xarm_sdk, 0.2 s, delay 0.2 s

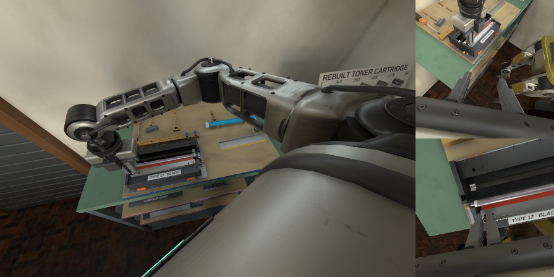R 413 27 87, 0 0 -100, -42 -91 0, 8. L 340 236 234, 0 -71 -70, -100 0 0, 50. Base. Head -38 51. Camera 100 -46 498, 50 -38 -78, -61 -79 0
right.set_servo_cartesian([413.4, 27.3, 87.2, -179.9, -0.1, -25.1])
right.set_gripper_position(61)
left.set_servo_cartesian([339.8, 236.1, 233.7, -179.8, -45.2, -90.1])
left.set_gripper_position(388)
base.move(0.0, 0.0, 0.0)
head.move(-37.6, 51.2)

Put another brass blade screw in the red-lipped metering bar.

right.set_servo_cartesian([414.6, 26.4, 82.8, -179.8, -0.1, -25.1])
right.set_gripper_position(0)
left.set_servo_cartesian([339.9, 236.4, 233.5, -179.8, -45.2, -90.1])
